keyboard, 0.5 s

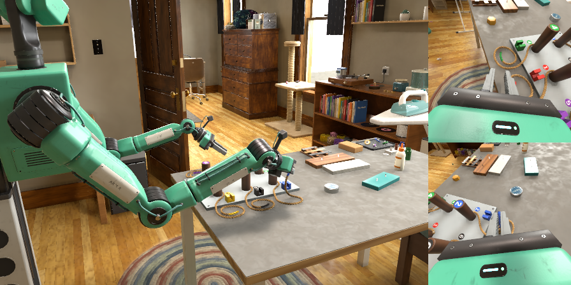R 256 497 1183, 58 56 60, 75 -6 -66, 6. L 29 554 1570, 80 60 -5, -7 0 -100, 22. Base. Camera 1420, -1 31 95, 100 3 0

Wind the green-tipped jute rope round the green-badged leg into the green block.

R> a29 r119 w15 q15 l6 x5
